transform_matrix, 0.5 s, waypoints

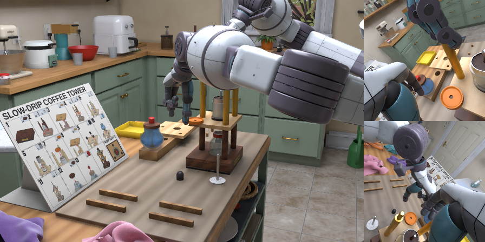R 653 165 326, -1 -1 -100, 74 68 -1, 60, tips 21 18 153, 33 98 155, 9 99 155. L 743 289 205, 0 0 -100, -86 52 0, 43, tips 21 -14 154, 22 -101 155, 9 -55 92. Base. Camera 159 1355 559, 45 -84 -30, -88 -47 0
right matrix: -0.677 0.736 -0.009 0.653 0.736 0.677 -0.005 0.165 0.002 -0.010 -1.000 0.326; gripper: 0.060; thumb: 0.021 0.018 0.153; index: 0.033 0.098 0.155; middle: 0.009 0.099 0.155
left matrix: -0.515 -0.857 0.002 0.743 -0.857 0.515 -0.001 0.289 0.000 -0.003 -1.000 0.205; gripper: 0.043; thumb: 0.021 -0.014 0.154; index: 0.022 -0.101 0.155; middle: 0.009 -0.055 0.092
base: 0.000 0.000 0.000

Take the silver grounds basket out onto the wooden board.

right matrix: -0.677 0.736 -0.009 0.652 0.736 0.677 -0.005 0.163 0.002 -0.010 -1.000 0.248; middle: 0.009 0.099 0.154
left matrix: -0.515 -0.857 0.004 0.745 -0.857 0.515 0.003 0.290 -0.005 -0.002 -1.000 0.205; middle: 0.009 -0.055 0.093
